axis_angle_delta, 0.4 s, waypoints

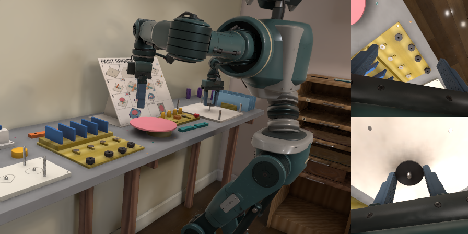R 416 -352 53, -1 -1 -100, 51 86 -1, 49. L 285 377 179, 0 0 -100, -68 73 0, 110. Base. Camera -336 1119 389, 53 -81 -25, -82 -57 10

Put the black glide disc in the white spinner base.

right position: -0.1 -0.1 -0.3; rotation: -0.21 0.55 0.81 0.2; gripper: 3.9
left position: 0.0 0.0 0.0
base: 0.0 0.0 0.0
